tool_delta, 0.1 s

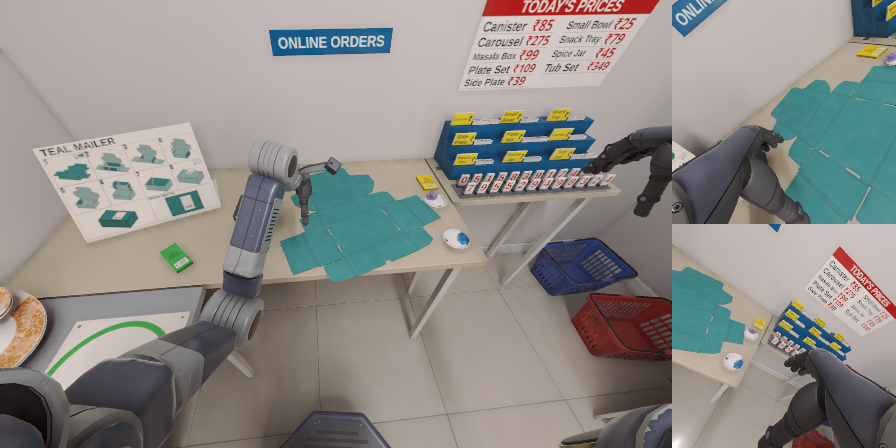R 491 266 344, 0 100 0, 4 0 100, 96, tips 15 -12 123, 21 106 124, 4 106 125, -13 107 122, -28 104 102. L -79 440 489, 8 100 0, 3 -1 -100, 96, tips 15 12 123, 21 -106 124, 4 -106 125, -13 -107 122, -28 -104 102. Base. Head 2 46. Camera 1474, 0 72 69, 100 0 0

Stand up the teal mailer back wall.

R500500500500500500500 L514512530495495500500
